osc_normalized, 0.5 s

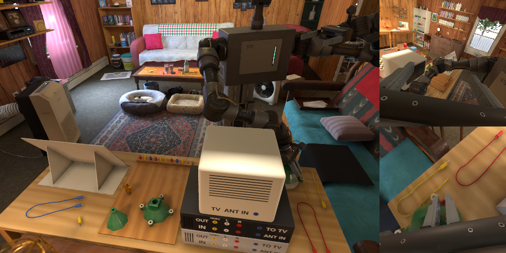R 582 30 871, 44 39 -81, 65 -76 -1, 12. L 382 97 1391, 12 -98 -14, -99 -12 0, 110. Camera 1217 -547 1600, -83 13 -54, 17 98 -3

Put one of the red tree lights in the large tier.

[0.001, 0.162, -0.013, -0.005, -0.011, 0.001, 0.86, 0.000, 0.000, 0.000, 0.000, 0.000, 0.000, -1.00]
